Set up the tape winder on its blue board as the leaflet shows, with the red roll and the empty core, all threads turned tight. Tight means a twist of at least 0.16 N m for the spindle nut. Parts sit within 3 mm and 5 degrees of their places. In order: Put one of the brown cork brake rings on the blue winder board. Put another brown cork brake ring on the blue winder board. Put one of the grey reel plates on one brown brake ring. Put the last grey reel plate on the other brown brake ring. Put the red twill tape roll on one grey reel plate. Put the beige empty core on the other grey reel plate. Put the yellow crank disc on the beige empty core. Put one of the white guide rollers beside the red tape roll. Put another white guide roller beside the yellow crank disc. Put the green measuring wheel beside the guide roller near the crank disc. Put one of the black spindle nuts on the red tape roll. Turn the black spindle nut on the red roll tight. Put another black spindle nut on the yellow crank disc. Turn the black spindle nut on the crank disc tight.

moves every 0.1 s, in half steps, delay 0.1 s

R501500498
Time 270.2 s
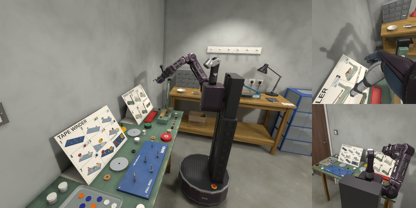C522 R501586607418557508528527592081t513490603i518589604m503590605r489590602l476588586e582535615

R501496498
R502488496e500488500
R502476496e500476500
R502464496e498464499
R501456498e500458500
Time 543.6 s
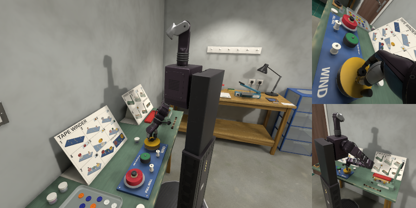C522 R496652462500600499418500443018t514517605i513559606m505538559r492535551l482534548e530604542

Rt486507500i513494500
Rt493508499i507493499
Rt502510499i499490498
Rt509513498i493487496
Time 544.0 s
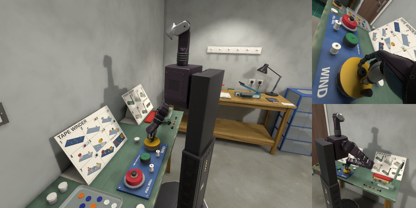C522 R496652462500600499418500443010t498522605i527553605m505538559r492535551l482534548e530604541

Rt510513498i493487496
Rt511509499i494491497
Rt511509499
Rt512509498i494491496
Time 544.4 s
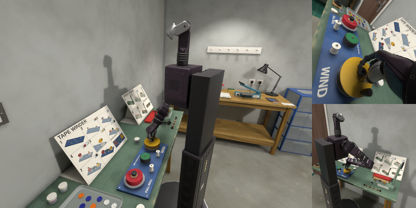C522 R496652462500600499418500443006t501525604i524549605m505538559r492535551l482534548e530604542

Rt512510498i494491496
Rt513511497i494490496
Rt512512496i494490495
Rt512513496i495489496
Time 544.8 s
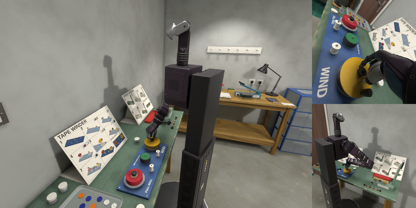C522 R496652462500600499418500443010t505522605i520552605m505538559r492535551l482534548e530604542

hold
Rt508515496i498487496
Rt503499500i498502500
Rt502496500i498505500
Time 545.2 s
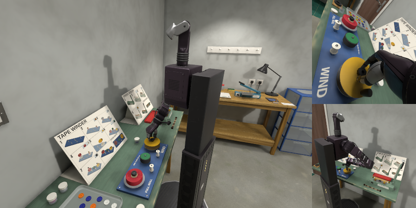C522 R496652462500600499418500443013t512521605i514555605m505538559r492535551l482534548e530604542

Rt499496500i501504500
Rt494498500i506502500
R498502499t488502500i511498500
Rt486506500i513495500
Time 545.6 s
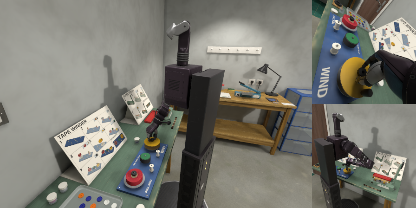C522 R496652462500600499418500443018t512517605i514559605m505538559r492535551l482534548e530604542

Rt490507499i509493499
Rt498509500i502491499
Rt506512499i495488497
Rt510514498i493487496
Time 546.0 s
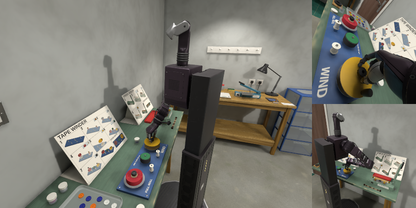C522 R496653462500600499418500443008t499524604i527552605m505538559r492535551l482534548e530604541

Rt512509499i495491497
Ri495491497
Rt512509498i494491496
Rt511510498i493491496
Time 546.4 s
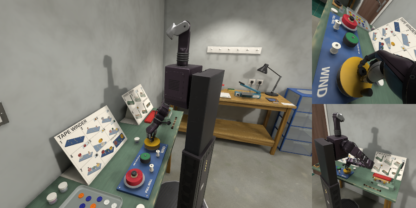C522 R496653462500600499418500443006t502525605i525550605m505538559r492535551l482534548e530604542

Rt512511497
Ri494490495
Rt511513496i495489496
Rt510514496
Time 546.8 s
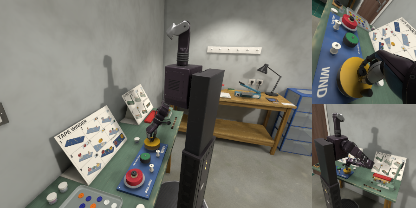C522 R496653462500600499418500443011t507522605i519553605m505538559r492535551l482534548e530604542

hold
Rt503500499i498501500
Rt501496499i498504500
Ri499504500
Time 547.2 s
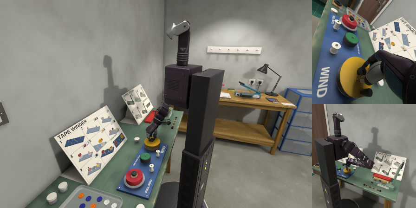C522 R496653462500600499418500443014t513520605i513555605m505538559r492535551l482534548e530604542

Rt497498500i504503500
Rt491501500i510500500
Rt486504500i513496500
Rt487506500i511494500
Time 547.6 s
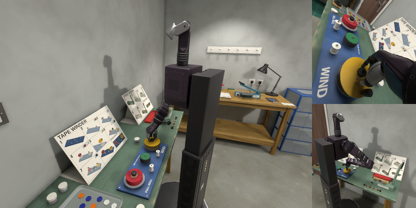C522 R496653462500600499418500443018t510517604i517559605m505538559r492535551l482534548e530604541

Rt495508500i505492499
Rt504511500i498489498
Rt509514498i493487496
Rt512510499i493490497
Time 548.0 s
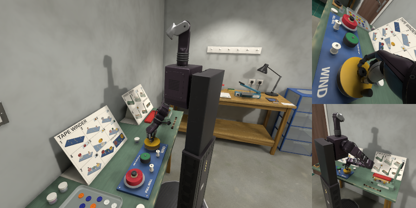C522 R496653462500600499418500443006t499524604i526550605m505538559r492535551l482534548e530604541

hold
Rt511509499
Rt511510498i495491496
Rt511511497i494490496
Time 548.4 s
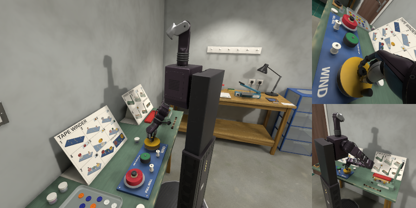C522 R496653462500600499418500443008t503523605i524550605m505538559r492535551l482534548e530604542

Rt511512496i493490495
Rt511513496
Rt510514496i495488496
hold
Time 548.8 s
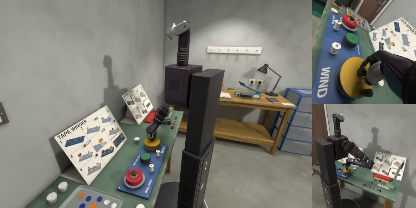C522 R496653462500600499418500443012t509521605i517553605m505538559r492535551l482534548e530604541

Rt503501499i497501500
Rt501498499i499503499
Rt500496499i499505499
Rt498497500i501503500
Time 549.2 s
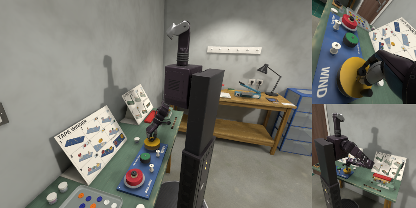C522 R496653462500600499418500443015t513519604i513556605m505538559r492535551l482534548e530604542

Rt493499500i507501500
Rt487503500i512497500
Rt486507500i513494500
Rt491508500i508493500
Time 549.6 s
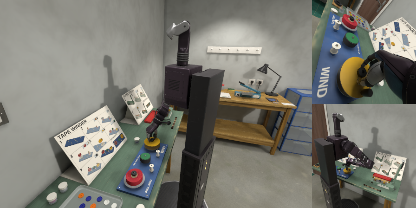C522 R496653462500600499418500443018t507517604i519558605m505538559r492535551l482534548e530604542

Rt501510500i501491499
Rt508513499i495488497
Rt511513498i493487496
Rt512509499i494491497
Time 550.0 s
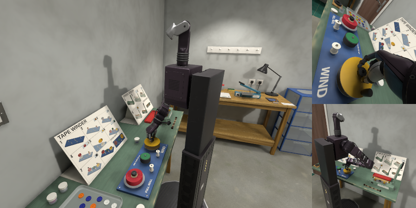C522 R496653462500600499418500443005t500525604i526549605m505538559r492535551l482534548e530604542

R499500497i494491497
Rt511509498i493491496
Rt511511497
Rt512512497i494490496
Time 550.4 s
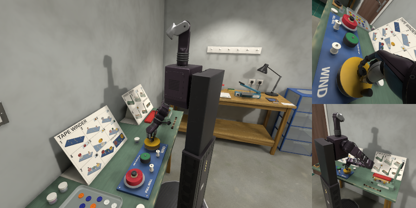C522 R496653462500600499418500443008t503523605i523550605m505538559r492535551l482534548e530604542

Rt512513496i495489495
Ri495489495
Rt510515496
Ri498487496
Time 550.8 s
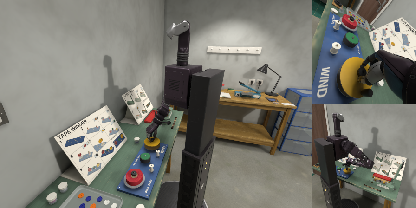C522 R496653462500600499418500443012t510521605i517554605m505538559r492535551l482534548e530604541

Rt502499499i497502500
Rt501496499i498505500
Rt499496500
Rt495498500i505502500
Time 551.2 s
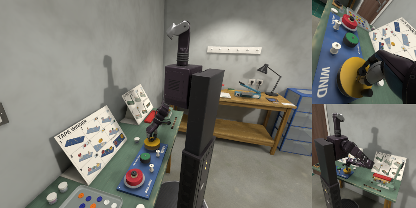C522 R496653462500600499418500443015t514519604i513557605m505538559r492535551l482534548e530604542

Rt489501500i510499500
Rt486505500i514495500
Rt489507500i511493500
Rt496509500i503492499
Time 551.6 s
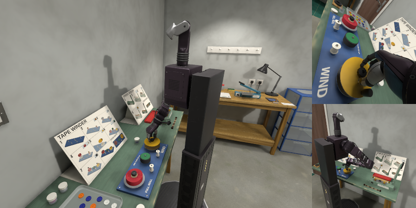C522 R496653462500600499418500443016t504518604i522557605m505538559r492535551l482534548e530604541

Rt505512499i496489497
Rt509514498i492487496
Rt512510499i494490497
hold
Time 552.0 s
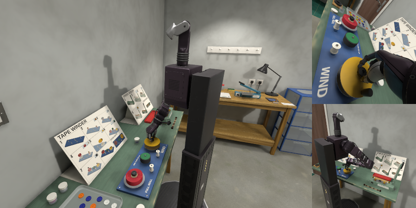C522 R496653462500600499418500443005t500526604i525549605m505538559r492535551l482534548e530604541

Ri495491496
Rt511510498i494491496
Rt512511497i494490496
Rt512512496i494490496
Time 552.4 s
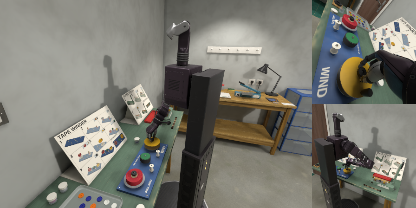C522 R496653462500600499418500443008t503524605i523551605m505538559r492535551l482534548e530604542

Rt512513496i495489496
Rt511514496i495488496
hold
Rt504500499i497501499
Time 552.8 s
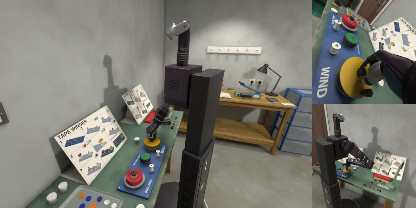C522 R496653462500600499418500443012t510521605i516554606m505538559r492535551l482534548e530604542

Rt502497499i499504499
Rt501496499i499504499
Rt498497500i503503500
Rt491500500i508500500
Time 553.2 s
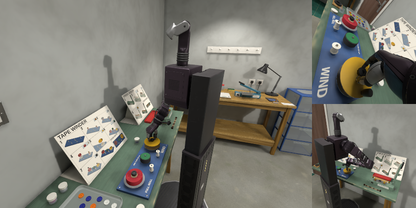C522 R496653462500600499418500443017t514518604i512558605m505538559r492535551l482534548e530604541

Rt487504500i513497500
Rt486507500i512494500
Rt493508500i506493500
Rt502510500i499490499
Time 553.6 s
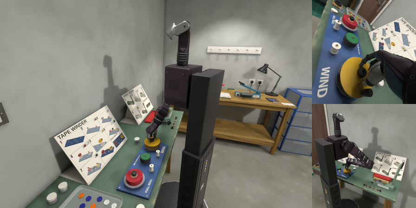C522 R496653462500600499418500443014t501520604i525556605m505538559r492535551l482534548e530604541

Rt509513499i494487497
Rt510513498i493487496
Rt511509499i494491497
Rt512509499
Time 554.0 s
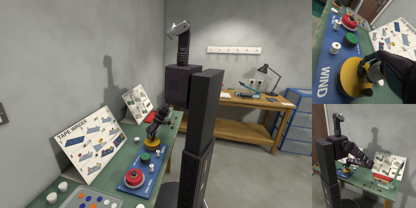C522 R496653462500600499418500443005t500526604i525549605m505538559r492535551l482534548e530604542

Rt512509498i494491496
Rt512510497i494491495
Rt512511496i494490495
Rt512513496i495489495
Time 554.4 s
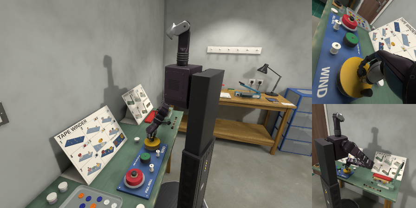C522 R496653462500600499418500443009t504523605i521551605m505538559r492535551l482534548e530604542

Ri496488496
Rt509514496i496488496
Rt508515496
Rt503499500i498502500
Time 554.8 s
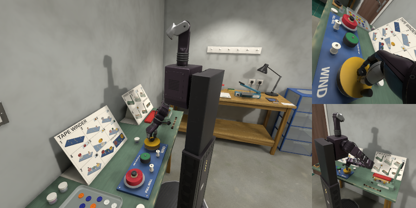C522 R496653462500600499418500443012t511521605i515554605m505538559r492535551l482534548e530604542

Rt501496500i500505500
Rt499496500i501505500
Rt494498500i506502500
Rt488502500i511498500
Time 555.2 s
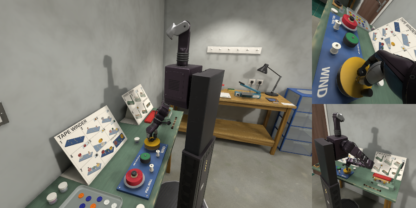C522 R496653462500600499418500443017t514518605i513558605m505538559r492535551l482534548e530604541

Rt485506500i513494500
Rt490507500i509493500
Rt499509499i502491499
Rt507512499i495488497
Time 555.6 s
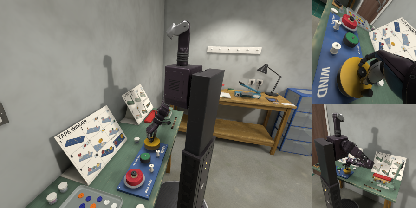C522 R496653462500600499418500443012t499521605i527554605m505538559r492535551l482534548e530604541

Rt510514498i493487496
Rt511510499i494491497
Rt511509499
Rt511510498i494491496
